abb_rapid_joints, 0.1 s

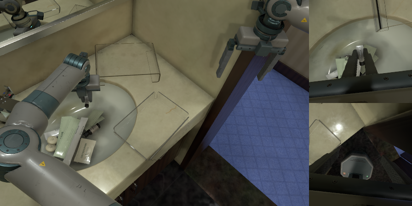R joints 123 8 -97 73 -58 98 -115, 602 23 1069, 0 0 -100, 0 -100 0, 128. L joints 111 63 -122 82 96 -67 25, 669 558 780, 21 3 -98, 13 -99 0, 18. Torso joints 520. Camera 79 358 1614, 58 -8 -81, 1 -99 11
T_ROB_R: MoveAbsJ [123.3,8.0,-97.2,72.6,-57.9,97.7,-115.4], vmax, fine, tool0;
T_ROB_R: g_MoveTo 128.0;
T_ROB_L: MoveAbsJ [110.8,62.7,-121.8,82.2,95.8,-67.1,24.7], vmax, fine, tool0;
T_ROB_L: g_MoveTo 18.4;
Set_torso [520.2];

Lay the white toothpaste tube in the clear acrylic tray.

T_ROB_L: MoveAbsJ [117.9,62.9,-122.0,87.7,96.7,-73.2,29.1], vmax, fine, tool0;
T_ROB_L: g_MoveTo 14.3;
